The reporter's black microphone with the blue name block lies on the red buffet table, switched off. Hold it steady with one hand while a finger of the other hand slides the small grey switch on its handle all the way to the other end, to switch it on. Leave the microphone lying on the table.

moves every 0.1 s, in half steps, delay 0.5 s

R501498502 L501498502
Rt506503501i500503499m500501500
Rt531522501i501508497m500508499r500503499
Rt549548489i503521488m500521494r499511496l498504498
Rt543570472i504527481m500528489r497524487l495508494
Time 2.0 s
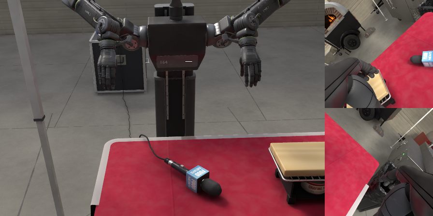C526 R449621552500600500501500400081t513490603i518589604m503590605r489590602l476588586e406560636 L569621548500600500499500600081t513510603i518411604m503410605r489410602l476412586e616562630

Rt511576460i504523481m500526486r496526483l492513488
Rt490555468i502514486m500519486l492512488
Rt482529482i501503497m500508493r499507493l495507493
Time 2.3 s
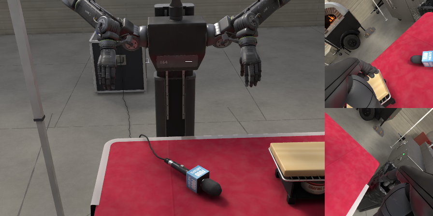C526 R449621552500600500501500400081t516491604i518590604m503590605r489590602l476588586e406560636 L569621548500600500499500600081t513510603i518411604m503410605r489410602l476412586e616562630

Rt489509497i501502498m501501499
Rt494498505i501493506m501473516r500491508l499499501
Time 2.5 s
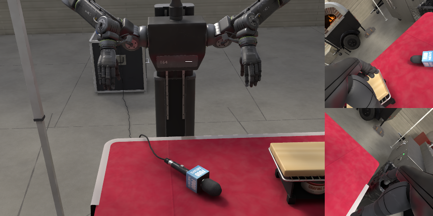C526 R449621552500600500501500400072t552518601i519602598m503604603r489597600l475589585e406560636 L569621548500600500499500600081t513510603i518411604m503410605r489410602l476412586e616562630

Rt492491511i502484513m501428510r502452517l502479511
Rt485486513i502478515m501412474r505419495l509444504
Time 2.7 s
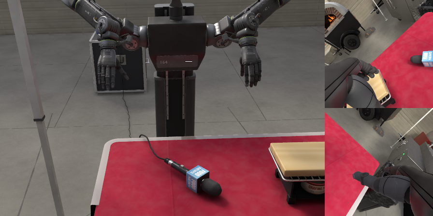C526 R449621552500600500501500400038t565568573i522617586m503621593r486615589l471596580e406560636 L569621548500600500499500600081t513510603i518411604m503410605r489410602l476412586e616562630

Rt478486511i501484510m500437451r506425460l513434477
Rm500476455r504459449l510455459
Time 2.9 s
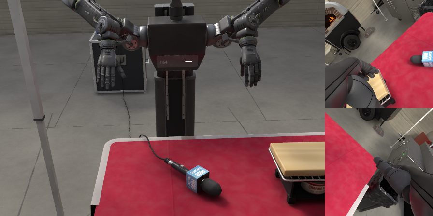C526 R449621552500600500501500400026t552584564i522618584m503626588r486619585l468599576e406560636 L569621548500600500499500600081t513510603i518411604m503410605r489410602l476412586e616562630

Rt489495501i500497502m500498480l506484466
Ri500496502l503500486
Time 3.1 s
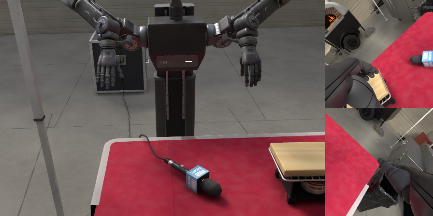C526 R449621552500600500501500400018t550583567i523615587m504612599r486614589l468598577e406560636 L569621548500600500499500600081t513510603i518411604m503410605r489410602l476412586e616562630

Rt501493497m500500498r500501496l501501495
Rt501498499i500497501 L501498504
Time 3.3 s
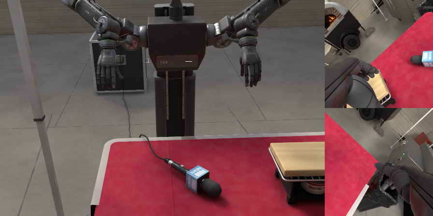C526 R449621552500600500501500400000t543572577i524601598m504542587r490554595l474561588e406560636 L569621548500600500499500600081t513510603i518411604m503410605r489410602l476412586e616562630

Rt500498500 L510494503498498501500
Rt500498500 L525486503494496502500
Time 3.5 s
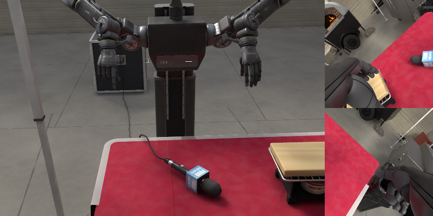C526 R449621552500600500501500400000t528573584i524596600m504534557r492531556l480530555e406560636 L569621548500600500499500600081t513510603i518411604m503410605r489410602l476412586e616562630

L546474503493492503500e521504531
Rt500499500 L567464506489488504500e528506545
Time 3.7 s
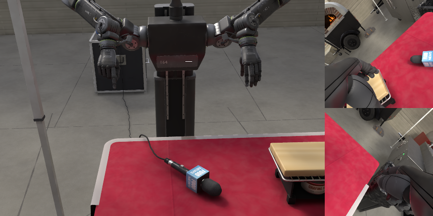C526 R449621552500600500501500400000t527569580i524594601m504534555r492531551l482530548e406560636 L569621548500600500499500600081t513510603i518411604m503410605r489410602l476412586e616562630

L583458510485486506500e536512559
L596454516482484509500e544522569
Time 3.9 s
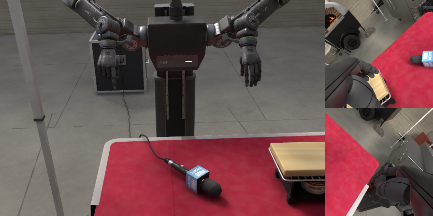C526 R449621552500600500501500400000t528567579i524593602m504534554r492532549l482531546e406560636 L569620548500600500499500600081t513510603i518411604m503410605r489410602l476412586e616562630

L608454522481482512500e550534577
L613456526480482514500e554548582
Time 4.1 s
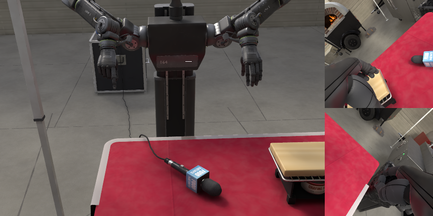C526 R449621551500600500501500400000t528566579i524592602m504534554r492532549l482531546e406560636 L572619548499600498497502600081t513510603i518411604m503410605r489410602l476412586e618562633

L611466532479484519500e556564583
L603476533479488523500e556582577
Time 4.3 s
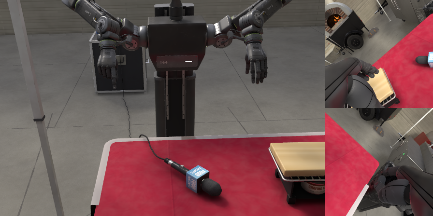C526 R449621552500600500501500400000t528565579i524592602m504534554r492532549l482531546e406560636 L578616548498600495494505600081t513510603i518411604m503410605r489410602l476412586e621563637

L587492530478492526500e552598566
R499500503 L567508523479496530500e547614548
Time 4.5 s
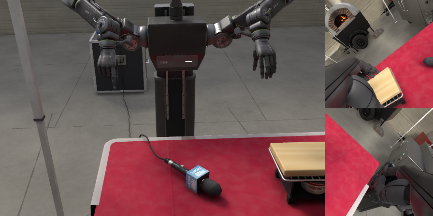C526 R449621552500600500501500400000t528565579i524592602m504534554r492532549l482531546e406560636 L586612549495599490489510599081t513510603i518411604m503410605r489410602l476412586e626566644

L544524513484500530500
L518542502488502530500e529620504
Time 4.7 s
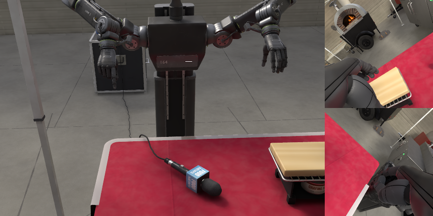C526 R449621552500600500501500400000t528565579i524592602m504533554r492532549l482531546e406560636 L595609551491598483483515597081t513510603i518411604m503410605r489410602l476412586e631571651

L492558490496506529500e522618480
L464572480505508528500
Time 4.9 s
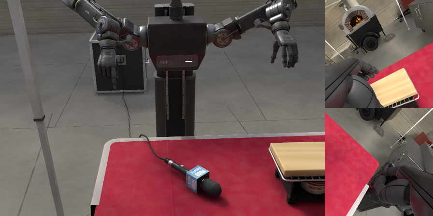C526 R449621552500600500501500400000t528565579i524592602m504534554r492532549l482531546e406560636 L604607554485596477479520596081t513510603i518411604m503410605r489410602l476412586e635579658

Re502498499 L435576472513514523500e503594437
L411574466517518517500e494578419
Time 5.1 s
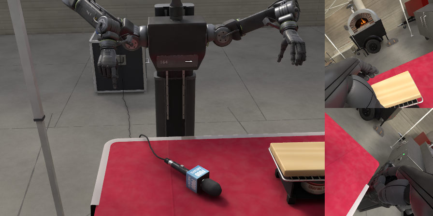C526 R449621552500600500501500400000t528565579i524592602m504534554r492532549l482531546e406561636 L610607555477593471476524594081t513510603i518411604m503410605r489410602l476412586e639589661

Re501500497 L388562462516522509500e486556404
L374550464517526500500e478534395
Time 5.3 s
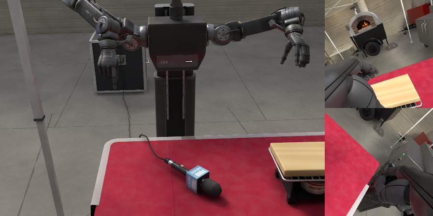C526 R449621552500600500501500400000t528565579i524592602m504534554r492532549l482531546e406561636 L611611555468589468474524593081t513510603i518411604m503410605r489410602l476412586e641599660

L369538468516528492500e474510394
L371526473513528484500e467488395
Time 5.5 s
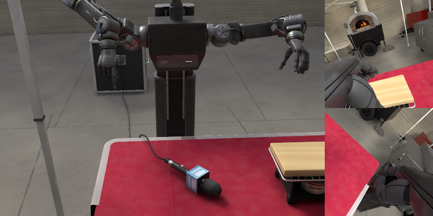C526 R449621552500600500501500400000t528565579i524592602m504533554r492532549l482531546e406560636 L608617553460587470475520595081t513510603i518411604m503410605r489410602l476412586e642607656

L381516480510528477500e466466402
Re501500497 L393510486507524469500e460452410
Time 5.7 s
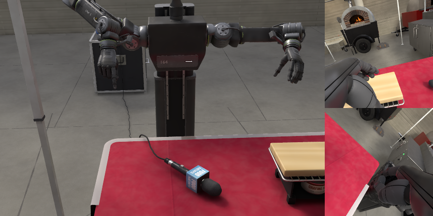C526 R449621552500600500501500400000t528565579i524592602m504534554r492532549l482531546e406560636 L600624550454586477479514597081t513510603i518411604m503410605r489410602l476412586e641613649

L410504490506520465500e458440420
L431500493504516462500e458434433
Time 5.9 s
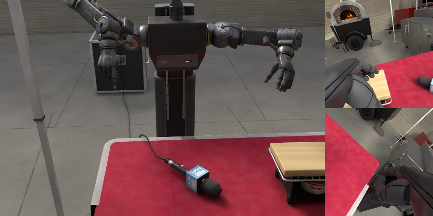C526 R449621552500600500501500400000t528565579i524592602m504534554r492532549l482531546e406560636 L590628547453587485486509599081t513510603i518411604m503410605r489410602l476412586e639615640

L448496494502512461500e459428445
L466492496500510461500e465432460
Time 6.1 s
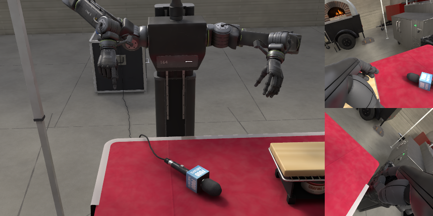C526 R449621552500600500501500400000t528565579i524592602m504533554r492532549l482531546e406560636 L579631545456589493495506600081t513510603i518411604m503410605r489410602l476412586e636613631

L480490497499506464500e466436468
L490490497498504468500e470442478
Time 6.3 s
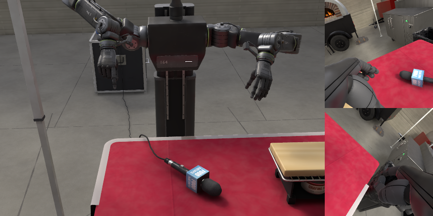C526 R449621552500600500501500400000t528565579i524592602m504534554r492532549l482531546e406560636 L570632544464593498503504600081t513510603i518411604m503410605r489410602l476412586e632608624

L497490499498502473500e474450484
L500490500496500480500e481462490
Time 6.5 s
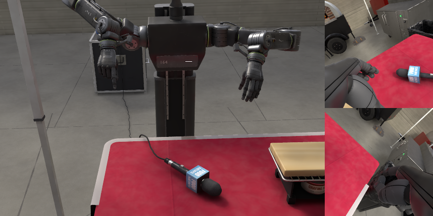C526 R449621552500600500501500400000t528565579i524592602m504534554r492532549l482531546e406560636 L565632543474597500508502600081t513510603i518411604m503410605r489410602l476412586e629602619

L502492499497500486500e487474494
hold
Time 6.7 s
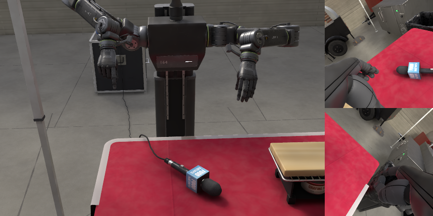C526 R449621552500600500501500400000t528565579i524592602m504534554r492532549l482531546e406560636 L562632543485599501510501599081t513510603i518411604m503410605r489410602l476412586e626597617

hold
L501498502
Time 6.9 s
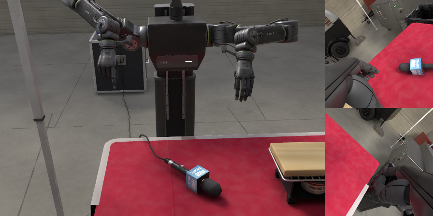C526 R449621552500600500501500400000t528565579i524592602m504533554r492532549l482531546e406560636 L562631542494600500511500599081t513510603i518411604m503410605r489410602l476412586e624592615

hold
hold
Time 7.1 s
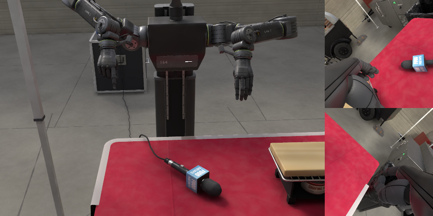C526 R449621552500600500501500400000t528565579i524592602m504533554r492532549l482531546e406560636 L562630542500600499512501599081t513510603i518411604m503410605r489410602l476412586e623590615

hold
hold
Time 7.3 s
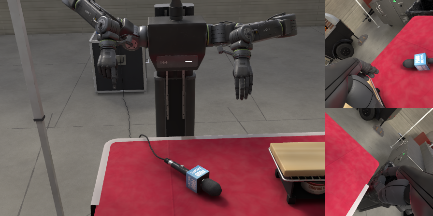C526 R449621552500600500501500400000t528565579i524592602m504534554r492532549l482531546e406560636 L562630542502600499512501599081t513510603i518411604m503410605r489410602l476412586e622589615

L500498504
hold
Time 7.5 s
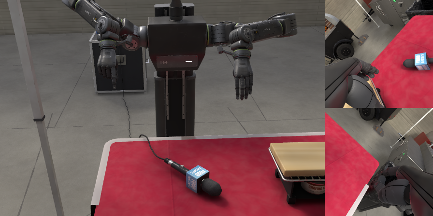C526 R449621552500600500501500400000t528565579i524592602m504534554r492532549l482531546e406560636 L562630542502600499512501599081t513510603i518411604m503410605r489410602l476412586e622589615

hold
hold
